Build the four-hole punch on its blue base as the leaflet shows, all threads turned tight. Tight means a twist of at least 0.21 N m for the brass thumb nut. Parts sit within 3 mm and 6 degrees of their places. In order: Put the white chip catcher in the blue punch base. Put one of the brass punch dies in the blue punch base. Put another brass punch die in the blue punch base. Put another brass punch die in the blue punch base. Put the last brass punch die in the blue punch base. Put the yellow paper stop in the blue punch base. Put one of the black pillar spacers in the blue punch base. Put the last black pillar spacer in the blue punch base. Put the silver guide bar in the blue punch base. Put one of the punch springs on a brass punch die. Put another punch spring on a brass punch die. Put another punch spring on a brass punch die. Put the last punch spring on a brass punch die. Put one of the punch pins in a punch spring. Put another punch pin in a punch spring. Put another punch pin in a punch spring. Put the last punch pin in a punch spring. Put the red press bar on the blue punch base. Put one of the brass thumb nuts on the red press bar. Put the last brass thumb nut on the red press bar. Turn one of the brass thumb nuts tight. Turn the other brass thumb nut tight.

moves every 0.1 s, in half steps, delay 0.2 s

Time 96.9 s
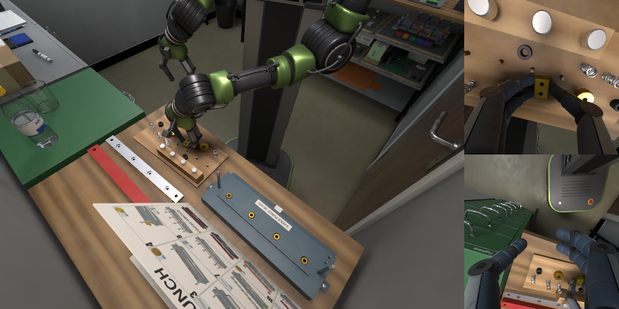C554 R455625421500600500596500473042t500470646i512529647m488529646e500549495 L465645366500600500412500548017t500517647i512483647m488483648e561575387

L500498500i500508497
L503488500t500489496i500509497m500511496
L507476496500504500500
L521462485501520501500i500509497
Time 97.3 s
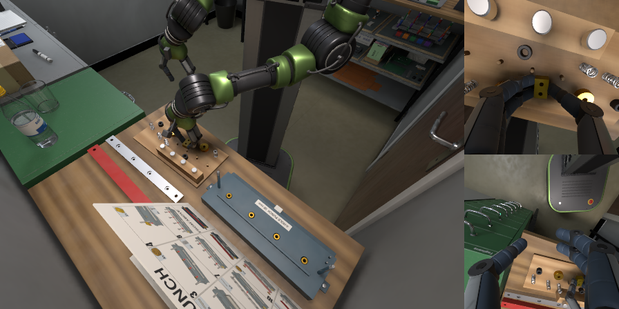C554 R455625421500600500596500473042t500470646i512529647m488529646e500549495 L465645365500600500412500548015t500516645i512483647m488484647e561575387

L536456471503536503500
L551458458501552501500
L560464450500562497500
L560470447492566491500
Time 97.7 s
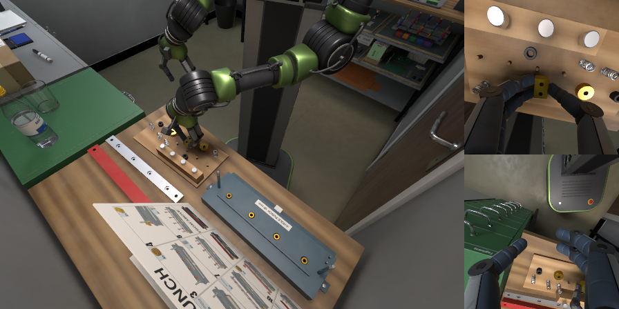C554 R455625421500600500596500473042t500470646i512529647m488529646e500549495 L468640364499600500417499555015t500516645i512483647m488484647e562575387

L559476446485566487500
L556482448475564483500
L554486450471562481500
L553488454465560481500
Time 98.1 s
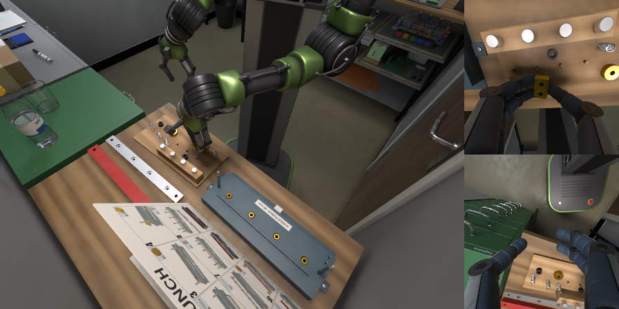C554 R455625421500600500596500473042t500470646i512529647m488529646e500549495 L477635355502600497441504581015t500516645i512483647m488484647e562575385

L553490454462558484500
L554492453461558488500
L556494451462560492500
L560496450465562495500
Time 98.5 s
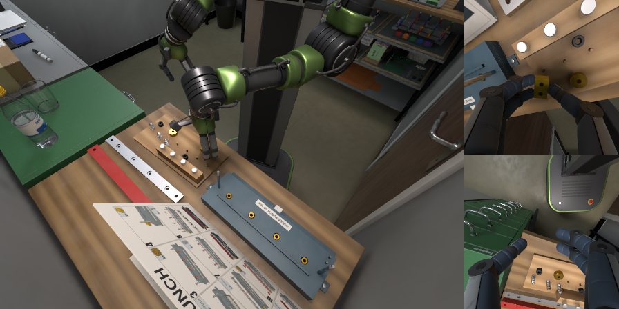C554 R455625421500600500596500473042t500470646i512529647m488529646e500549495 L486633347507597477473524593015t500516645i512483647m488484647e563575385

L561496446469564500500
L564496443473564501500
L564496440479566504500
L566498439483568505500
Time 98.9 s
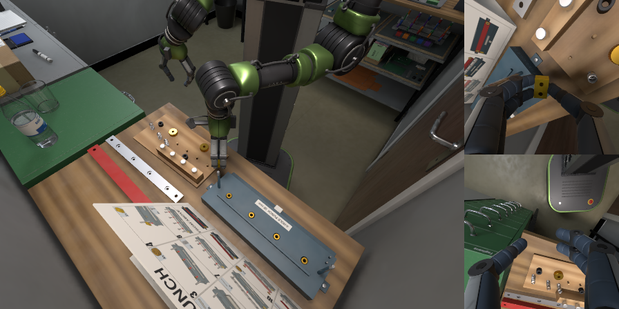C554 R455625421500600500596500473042t500470646i512529647m488529646e500549495 L495632338497590457506543590015t500516645i512483647m488484647e570577389

L567498437487570504500
L569500436491572503500
L569500433496572501500
L569500433499572499500
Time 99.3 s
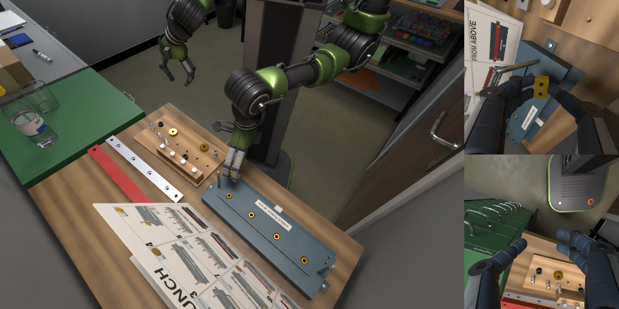C554 R455625421500600500596500473042t500470646i512529647m488529646e500549495 L505631327477585453536553577015t500516645i512483647m488484647e579578393

L569500433501570496500
L569500433506570492500
L569500433507570487500
L567500434509568480500
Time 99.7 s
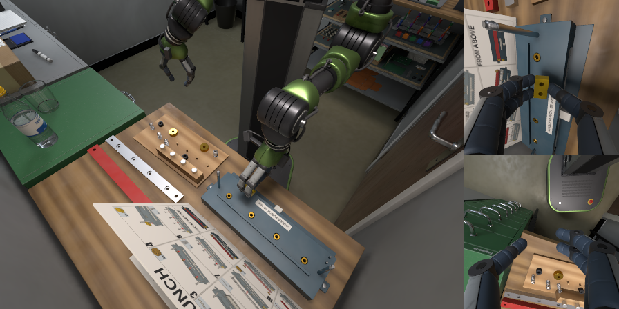C554 R455625421500600500596500473042t500470646i512529647m488529646e501549495 L516631316460584464563554556015t500516645i512483647m488484647e581578394

L564498434509568477500
L562498437509564472500
L560498438506562466500
L557498441505560462500
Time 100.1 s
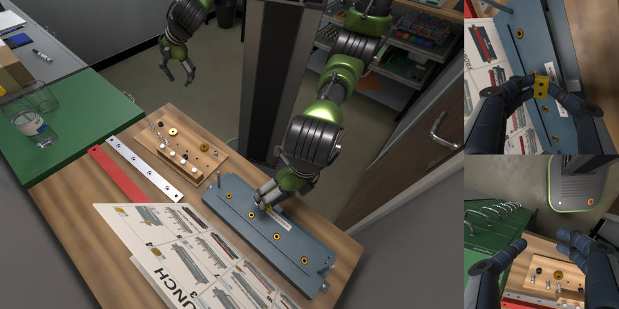C554 R455625421500600500596500473042t500470646i512529647m488529646e500549495 L526632306457589485584545529015t500516645i512483647m488484647e576577385

L557498444500560460500
L557498444496560459500
L559498446493560459500
L562498443492560463500
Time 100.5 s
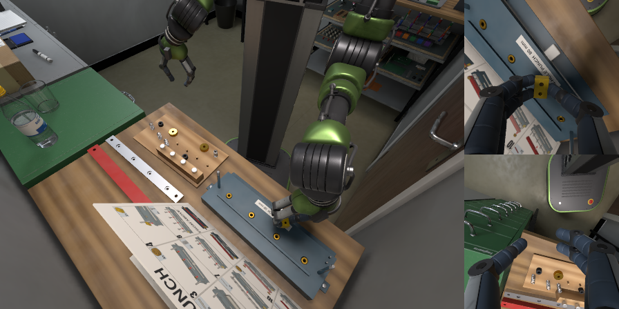C554 R455625421500600500596500473042t500470646i512529647m488529646e500549495 L536632296473596500596527499015t500516645i512483647m488484647e572575374

L566498441490562467500
L571498439489566477500
L573500440492566486500
L564506448494556494500
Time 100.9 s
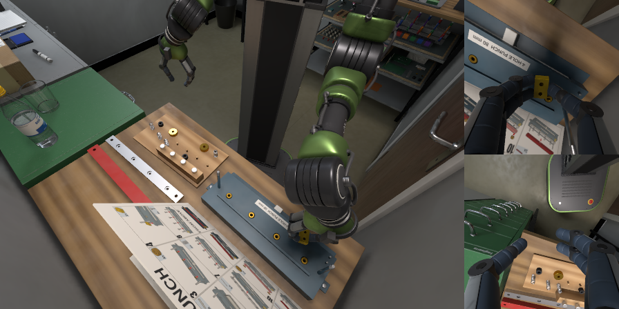C554 R455625421500600500596500473042t500470646i512529647m488529646e500549495 L545632288491600503595509469015t500516645i512483647m488484647e570573369

L551510461497540497500
L531510478497524500500
hold
hold
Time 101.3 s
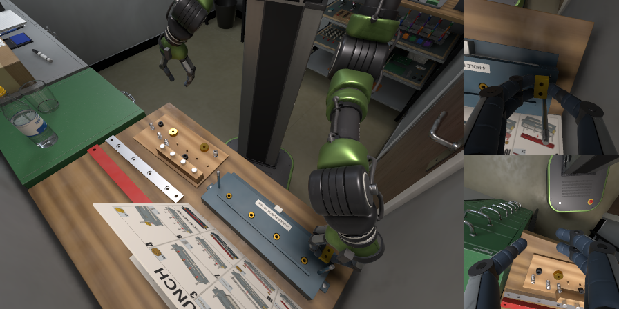C554 R455625421500600500596500473042t500470646i512529647m488529646e500549495 L557633277500600501578500437015t500516645i512483647m488484647e573574369

hold
hold
hold
hold
